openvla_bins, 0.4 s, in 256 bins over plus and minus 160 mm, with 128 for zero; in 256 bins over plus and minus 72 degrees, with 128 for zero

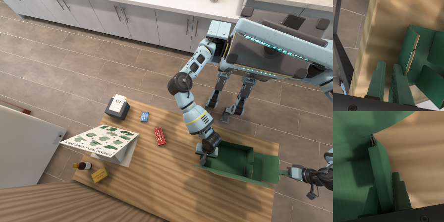R 213 274 895, -1 63 78, -97 -20 15, 13. L 595 327 821, -45 20 87, -86 -36 -36, 12. Base. Camera 1771, -7 -35 -94

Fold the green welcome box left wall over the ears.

128 128 128 128 128 128 29 109 120 102 128 127 128 55 128 128 128
